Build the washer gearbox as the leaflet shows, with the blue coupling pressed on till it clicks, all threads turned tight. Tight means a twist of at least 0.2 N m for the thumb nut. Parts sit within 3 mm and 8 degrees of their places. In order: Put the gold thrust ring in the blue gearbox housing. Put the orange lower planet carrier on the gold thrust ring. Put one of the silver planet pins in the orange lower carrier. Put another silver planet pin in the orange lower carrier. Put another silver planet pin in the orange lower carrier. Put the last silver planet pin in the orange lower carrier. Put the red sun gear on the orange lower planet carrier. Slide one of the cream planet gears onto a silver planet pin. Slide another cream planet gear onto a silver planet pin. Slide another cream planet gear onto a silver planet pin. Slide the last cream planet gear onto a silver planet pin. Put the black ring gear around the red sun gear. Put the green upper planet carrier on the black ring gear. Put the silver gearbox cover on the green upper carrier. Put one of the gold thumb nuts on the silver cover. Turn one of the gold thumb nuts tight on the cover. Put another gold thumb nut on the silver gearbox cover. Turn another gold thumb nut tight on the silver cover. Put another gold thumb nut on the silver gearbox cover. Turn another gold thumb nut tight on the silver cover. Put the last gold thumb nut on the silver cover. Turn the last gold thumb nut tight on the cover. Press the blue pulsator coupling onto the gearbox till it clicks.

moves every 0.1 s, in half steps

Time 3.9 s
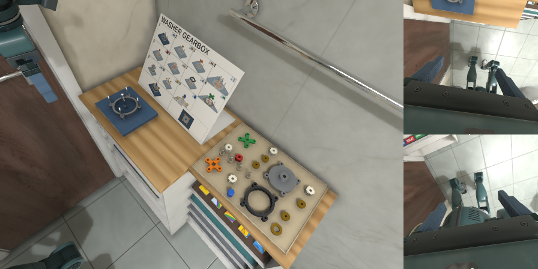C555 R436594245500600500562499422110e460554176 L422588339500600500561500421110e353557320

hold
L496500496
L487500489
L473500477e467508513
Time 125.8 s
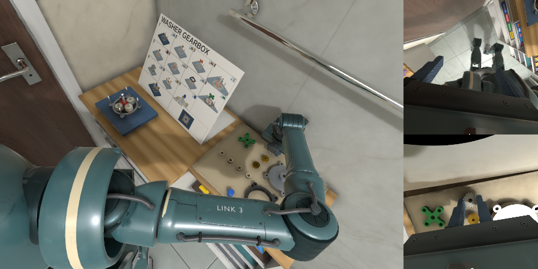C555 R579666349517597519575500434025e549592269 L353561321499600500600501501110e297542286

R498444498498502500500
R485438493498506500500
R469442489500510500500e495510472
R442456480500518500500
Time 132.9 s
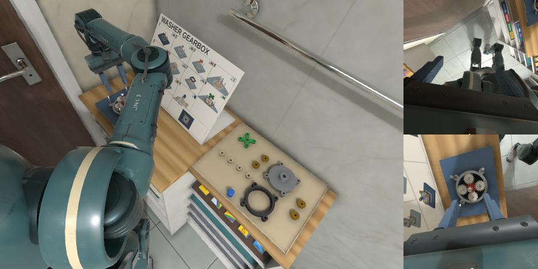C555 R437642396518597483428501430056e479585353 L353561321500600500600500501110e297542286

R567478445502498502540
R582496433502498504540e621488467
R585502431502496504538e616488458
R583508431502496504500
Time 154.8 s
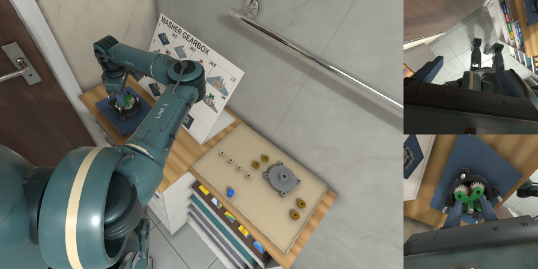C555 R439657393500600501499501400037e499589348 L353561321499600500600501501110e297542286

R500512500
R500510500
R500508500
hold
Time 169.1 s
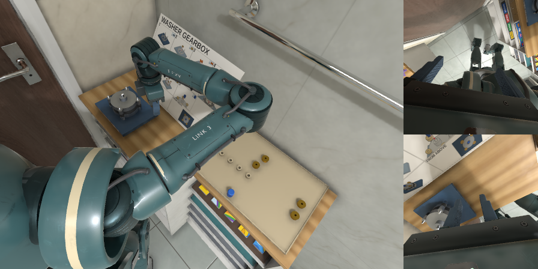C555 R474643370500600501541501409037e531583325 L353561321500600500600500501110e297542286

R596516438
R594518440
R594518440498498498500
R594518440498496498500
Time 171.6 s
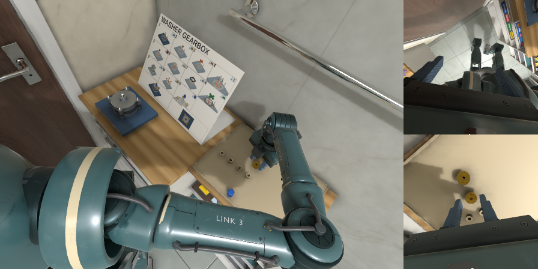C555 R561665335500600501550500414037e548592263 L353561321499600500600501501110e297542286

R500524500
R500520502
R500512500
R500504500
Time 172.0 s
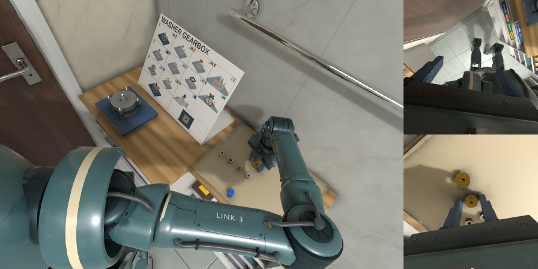C555 R561669335500600501550500414037e548592264 L353561321499600500600501501110e297542286

hold
R500500500500500500476
hold
hold
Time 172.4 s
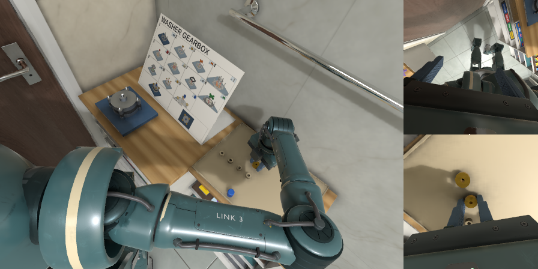C555 R561669335500600501550500414025e548592264 L353561321499600500600501501110e297542286

hold
hold
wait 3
R500490500
R500476500
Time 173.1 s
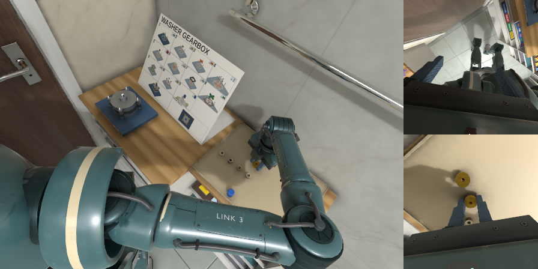C555 R561667335500600501550500414024e548592264 L353561321499600500600501501110e297542286

R500456500
R496440500500498500500
R480434504500494500500
R459442508498490500500
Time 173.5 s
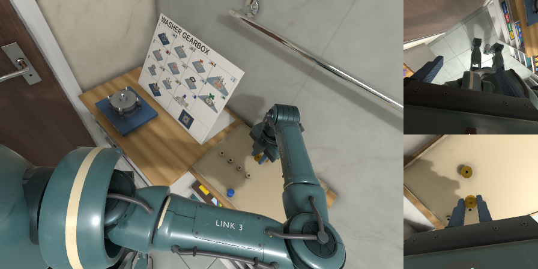C555 R558655336501600501553500415024e548591261 L353561321499600500600501501110e297542286

R429458515498482500500e501504506
R406474522500474500500e502506518
R394484527500470500500
R393488531500470500500
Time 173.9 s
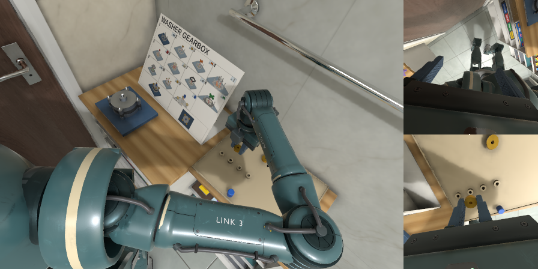C555 R538650340501600501568500427024e548592265 L353561321499600500600501501110e297542286

R391488537498470502500
R394488541498472502500
R396488547500470500500
R399488551500470500500
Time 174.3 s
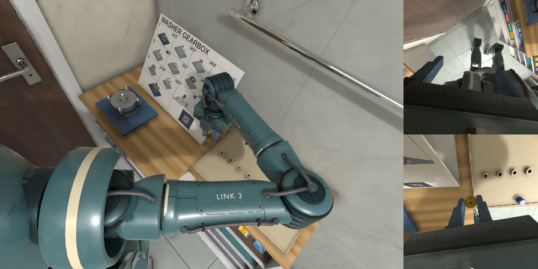C555 R516647350501600500582499443024e549590280 L353561321499600500600501501110e297542286

R401488556500470502500
R402486562500470502500e477484605
R406488566500470502500e469478606
R411488568502470500500e461482605
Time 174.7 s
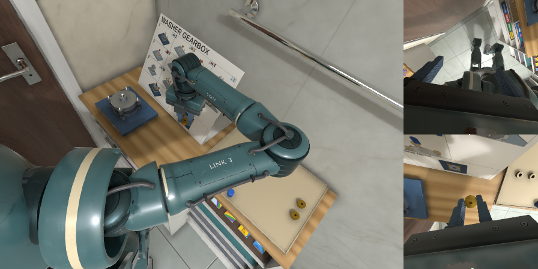C555 R496645363500600500593500463024e544586302 L353561321499600500600501501110e297542286

R409488570502470500500e450484604
R411488568500472500500
R411488570500472500500
R411488570500470502500
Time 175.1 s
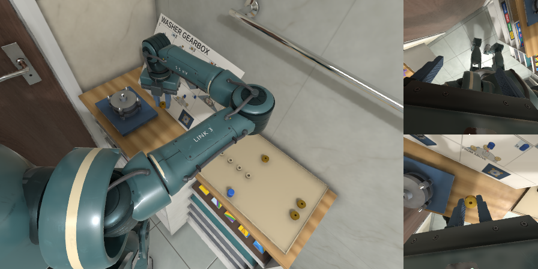C555 R476642377501600500599499483024e532583324 L353561321499600500600501501110e297542286

R411490570500470502500
R409490570502470500500
R409494570502470500500
R409496570500470500500
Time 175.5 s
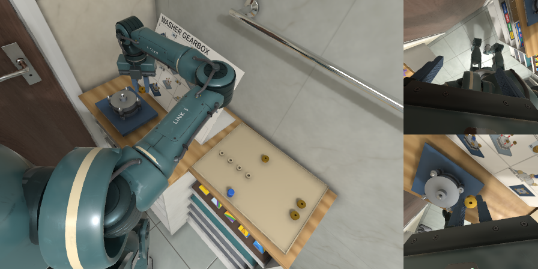C555 R457641392501600499600499506024e514583340 L353561321499600500600501501110e297542286

R412498567500472502500
R416502565502472502500
R435518551502478500500
R457534535502486500500
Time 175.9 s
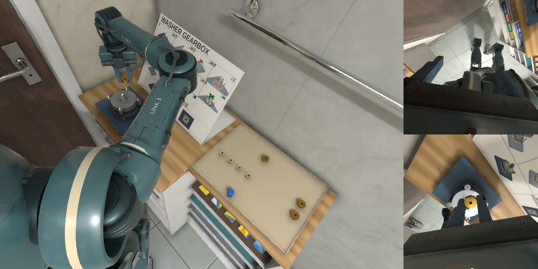C555 R442642403500600499597500522024e494584350 L353561321499600500600501501110e297542286

R482538518
R497530506
hold
R502506500500500500500
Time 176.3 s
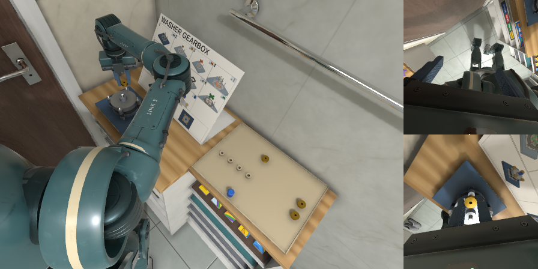C555 R439648406500600500597500525024e490588351 L353561321499600500600501501110e297542286

hold
hold
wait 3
R502502502500498502500
R502506502
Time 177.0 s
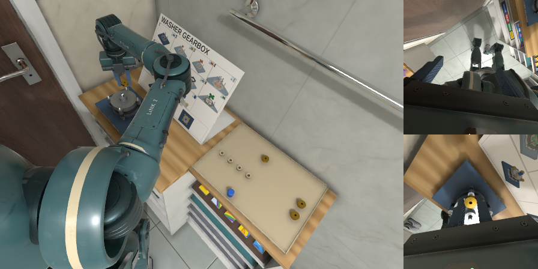C555 R440648406500600500597500525024e491588351 L353561321500600500600500501110e297542286

R500508500
R498508500
R498508500
R500510500
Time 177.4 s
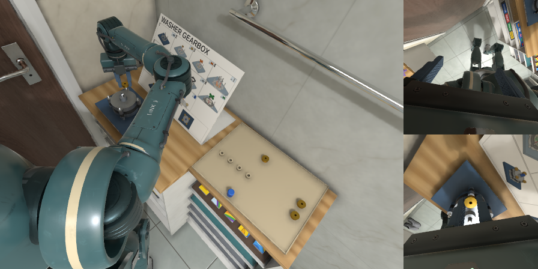C555 R440650406499600500597501526024e491589351 L353561321500600500600500501110e297542286

R502508500
hold
R500502500
hold
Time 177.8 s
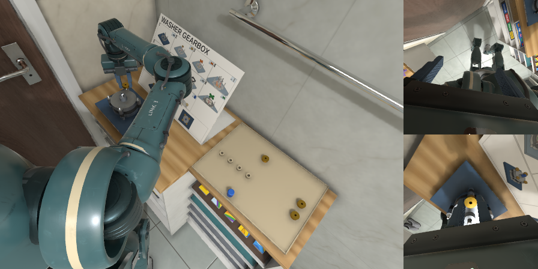C555 R440651406499600500597501526024e491589351 L353561321499600500600501501110e297542286

hold
R500502500
R500504500
R500506500
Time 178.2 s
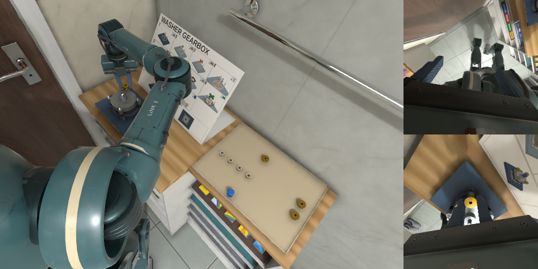C555 R440652406499600500597501526024e491590351 L353561321499600500600501501110e297542286

R500506500
hold
R500502500500508500500
R500502500500544500500
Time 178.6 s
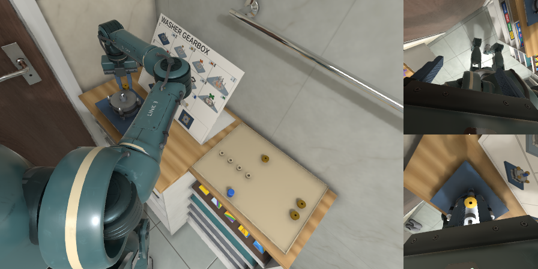C555 R440652406499600500598501520024e491590351 L353561321499600500600501501110e297542286

R500502500500582500500
R500502500500602500500e500492502
R500502500498606500500
R500502500498606500500
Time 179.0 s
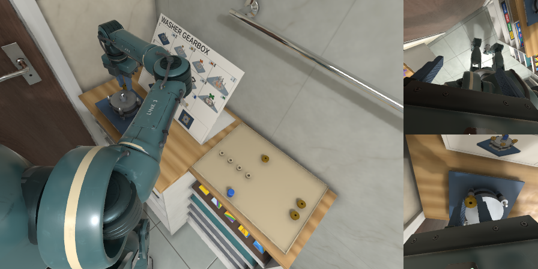C555 R440652406499600501586501449024e491589351 L353561321500600500600500501110e297541286

R500502500498608500500
R500502500498606500500
R500502500498606500500
R500502500498606500500
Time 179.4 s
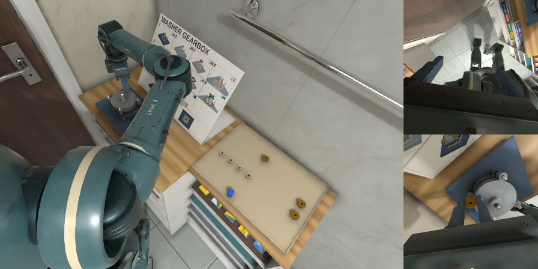C555 R440652406499600501526501403024e491589351 L353561321500600500600500501110e297541286

R500502500498608500500
R500502500498606500500
R500502500498606500500
R500502500498608500500
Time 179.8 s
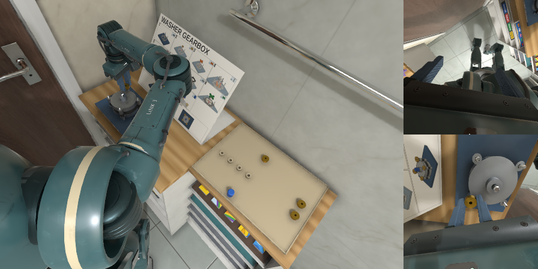C555 R440652406500600501450501413024e491588351 L353561321500600500600500501110e297541286

R500502500498608502500e498492500
R500502500498606502500
R500502500498606502500
R500502500498608502500
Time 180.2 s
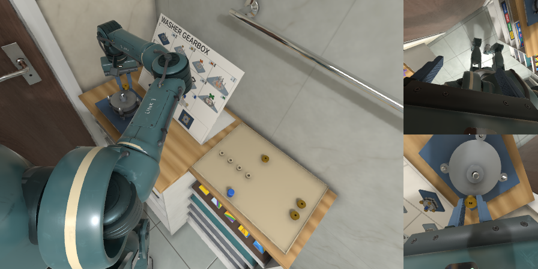C555 R440652406500600501407501465024e490587351 L353561321499600500600501501110e297542286

R500502500498606502500
R500502500498606502500
R500500500498606502500
R500500500498608502500
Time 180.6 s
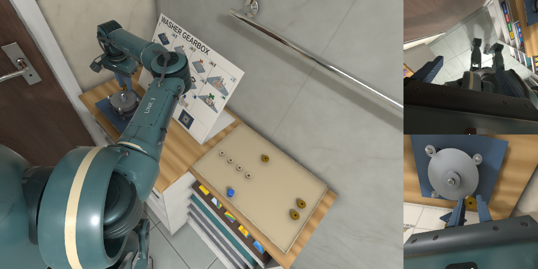C555 R440652406501600501408500540024e490587351 L353561321499600500600501501110e297541286

R500500500498608502500
R500500500500608502500
R500500500500606502500
R500500500500608502500e500490500
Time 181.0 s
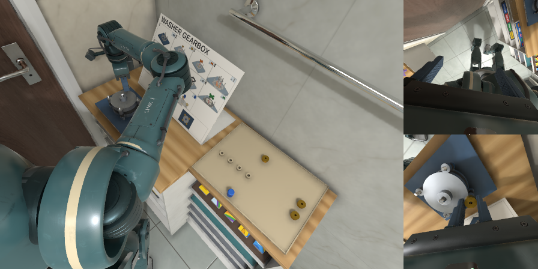C555 R440653406500600500473500596024e490586351 L353561321500600500600500501110e297541286

R500500500500606502500
R500500500500606500500
R500500500498600500500
R500500500498564502500
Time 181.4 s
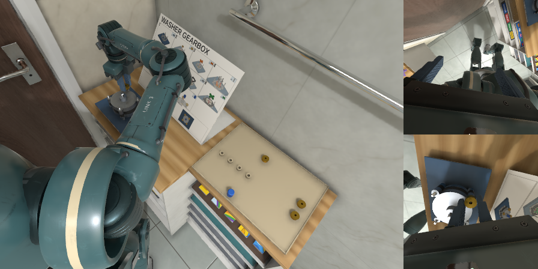C555 R440653406500600501544500590024e490584351 L353561321499600500600501501110e297542286

R500500500500524502500
hold
hold
R500500500500500500510
